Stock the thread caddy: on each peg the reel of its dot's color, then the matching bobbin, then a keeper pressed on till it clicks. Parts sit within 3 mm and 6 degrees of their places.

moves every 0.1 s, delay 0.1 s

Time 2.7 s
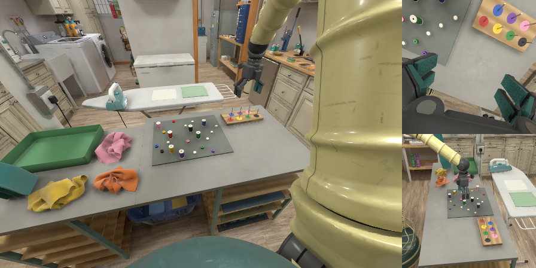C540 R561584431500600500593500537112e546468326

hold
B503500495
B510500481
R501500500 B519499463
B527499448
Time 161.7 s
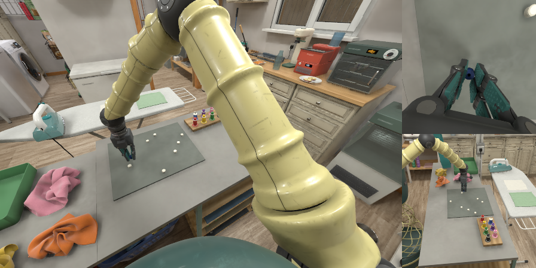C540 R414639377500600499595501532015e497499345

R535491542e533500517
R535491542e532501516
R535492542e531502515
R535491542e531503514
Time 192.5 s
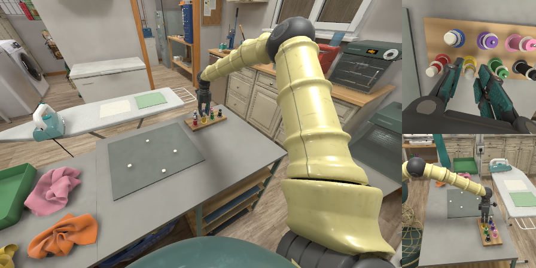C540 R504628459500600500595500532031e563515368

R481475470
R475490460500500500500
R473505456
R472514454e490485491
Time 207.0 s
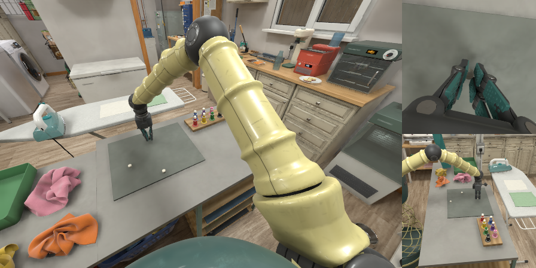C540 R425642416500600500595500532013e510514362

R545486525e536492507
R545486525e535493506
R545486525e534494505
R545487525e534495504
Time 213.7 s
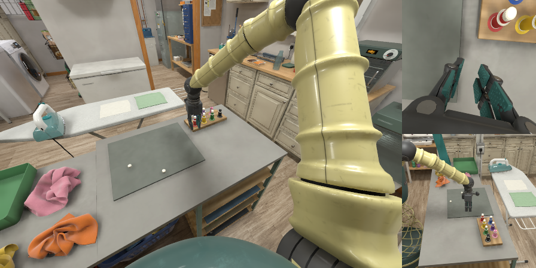C540 R487628415500600501595500532031e557493353

R472509453e475488490
R472510454e473489490
R471510453e470490490
R471510453
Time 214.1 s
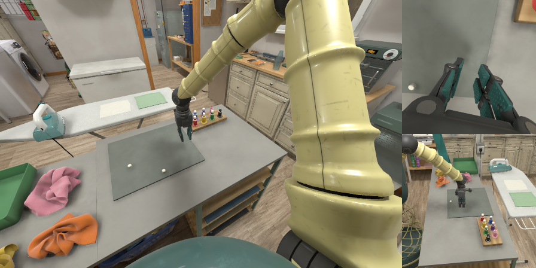C540 R475632395500600501595500532031e544487349

R472509453
R472509453
R472509454e466494487
R473509456499499500500
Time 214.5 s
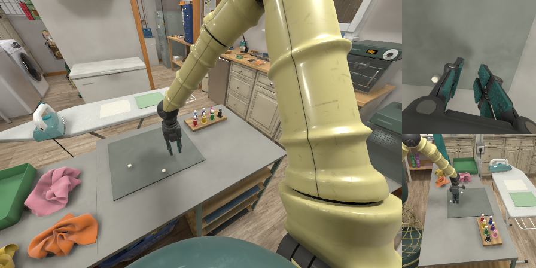C540 R463636374500600501595499532031e528483342

R476508460
R483506471
R489503482
R495502491
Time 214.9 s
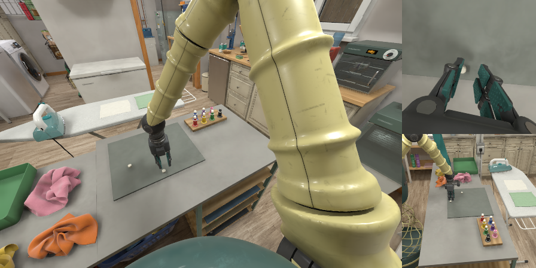C540 R454639359501600500595499532031e518482337

R498501496
R499500498
R499500499
hold
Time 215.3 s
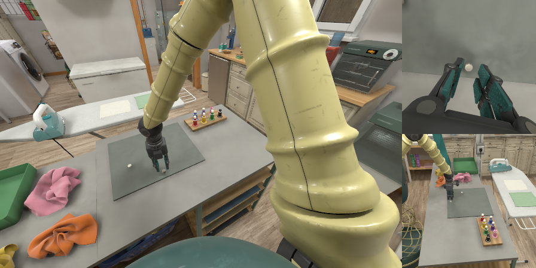C540 R453640357500600500595500532031e517482337

hold
hold
hold
R500511499
R501521499
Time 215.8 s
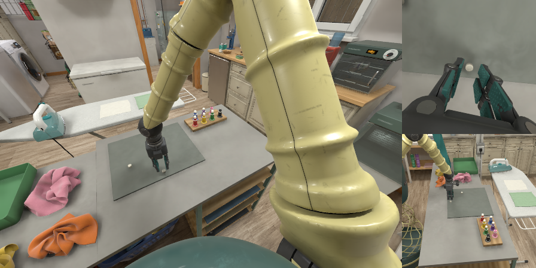C540 R453641357500600500595500532031e515482337

R501522500
R500516501e490509506
R500510499e494506504
R500506499e496503501
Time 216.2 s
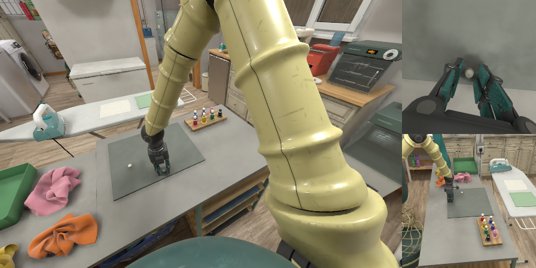C540 R453649357500600500595500532031e510487340

Re498501500
hold
hold
hold
hold
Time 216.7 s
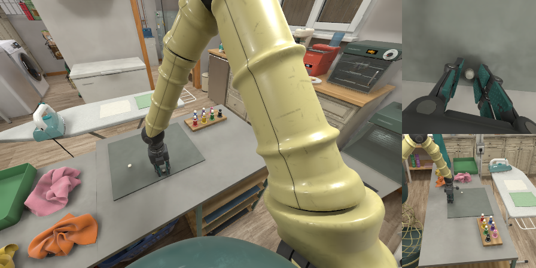C540 R454650357500600500595500532031e510487340

R500500500500500500469
hold
hold
hold
hold
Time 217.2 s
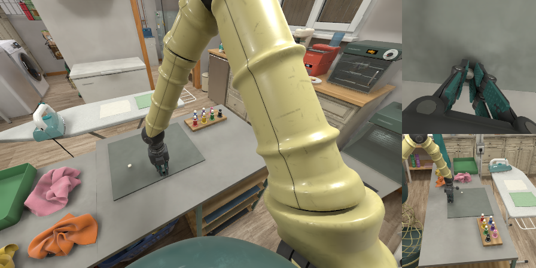C540 R454650357500600500595500532013e510487340

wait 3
R500500500
hold
hold
R503490505
R507480512
R514478525
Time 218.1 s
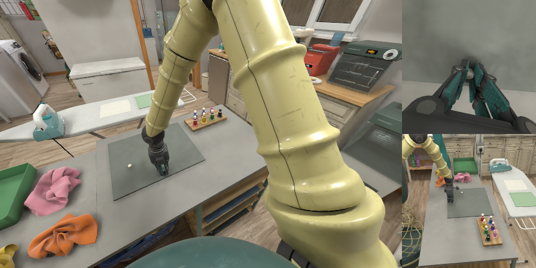C540 R455647359500600500595500532013e515485340

R520482538e540501514
R523486547e543505518
R525488549e539507517
R525488548e535508514
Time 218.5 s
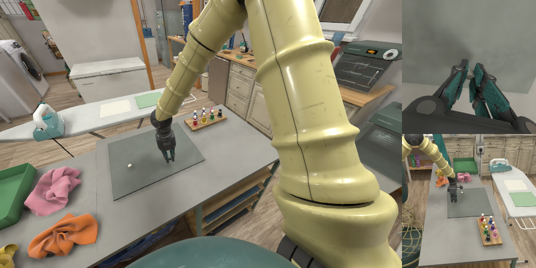C540 R463640375500600499595500532013e532487346

R524488547e533509513
R525489547e531510512
R525489548e528510511
R524489547e526511511
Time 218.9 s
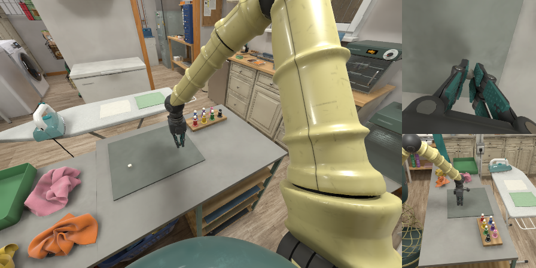C540 R474635396500600499595500533013e547491352

R524488547e524512510
R524489548e522513510
R524489548e520514510
R524489548e518514510
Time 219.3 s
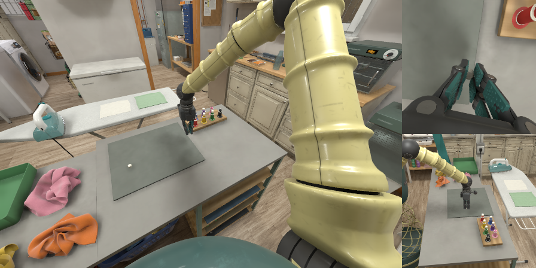C540 R484630417500600499595500533013e557497357

R524489547e515515510
R524488547e513515509
R525489547e510517510
R525490547e508518511
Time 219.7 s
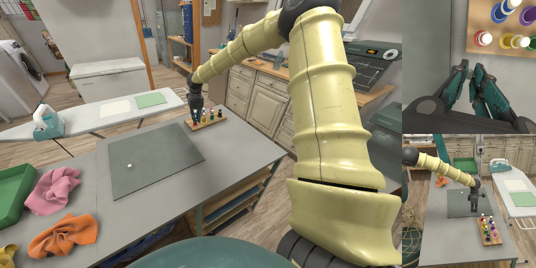C540 R495625438500600499595501533013e563505362

R524491548e505520512
R524494548e502522514
R524496548e500525515
R524497548e497527515
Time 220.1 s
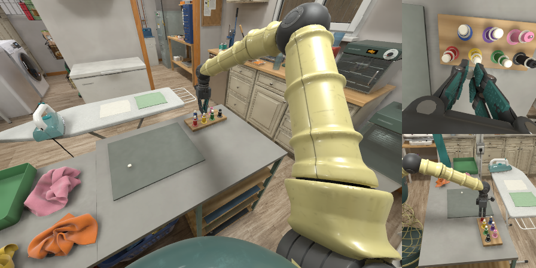C540 R505622459500600499594501533013e565515368

R524499547e494529515
R523499546e492531516
R520500541e490530514
R514500529e491523510
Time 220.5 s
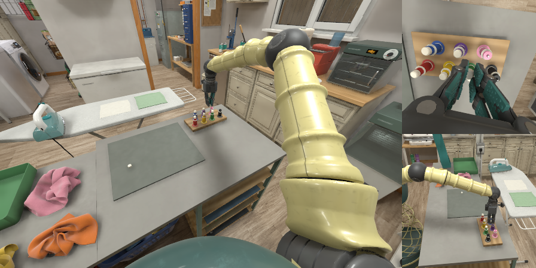C540 R516621479500600499594501533013e562529375

R508500517501501499500
R503498509
R501499504501500500500
R500499502
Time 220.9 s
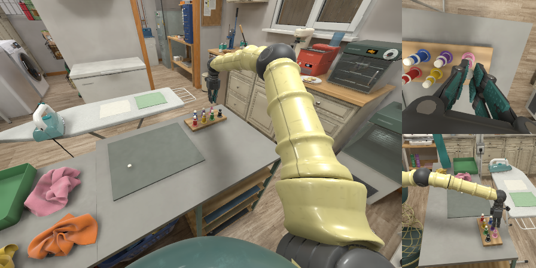C540 R519621486500600500595500532013e559533377

hold
hold
R499500499
hold
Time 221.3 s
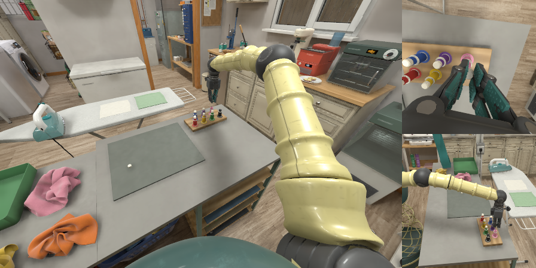C540 R519621487500600500595500532013e559533377

hold
R498508498
R497516497
R498519497
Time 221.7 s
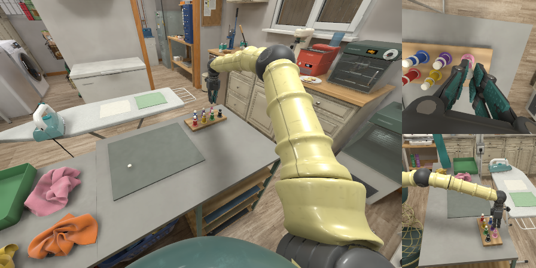C540 R519625486500600500595500532013e559534377

R499515498
R500511499
R500507500
R499506500
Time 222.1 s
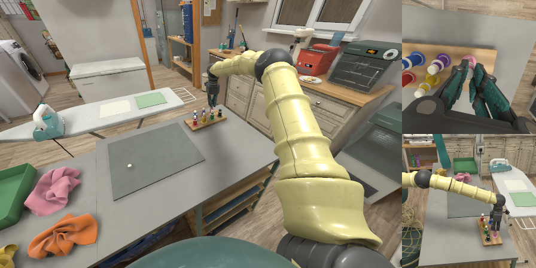C540 R519630486500600500595500532013e559536378

R499506500
R500506500
R500504500
R500504500
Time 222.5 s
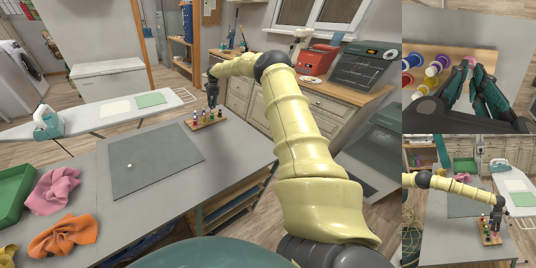C540 R519632486500600500595500532013e559537379

hold
hold
R500502500500500500518
R500501500
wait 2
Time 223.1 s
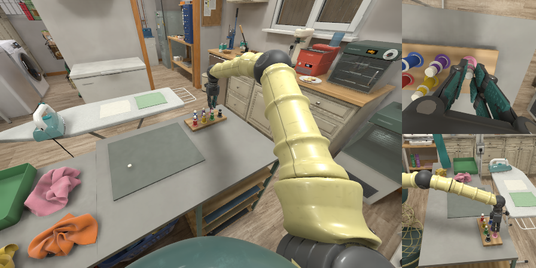C540 R519632486500600500595500532032e559537378

hold
hold
hold
R500487499
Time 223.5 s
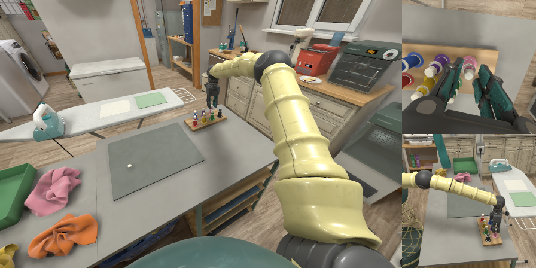C540 R519632486500600500595500532031e559537378

R498474497
R488466488e503477491
R477470476e503471488
R469483467e501469487
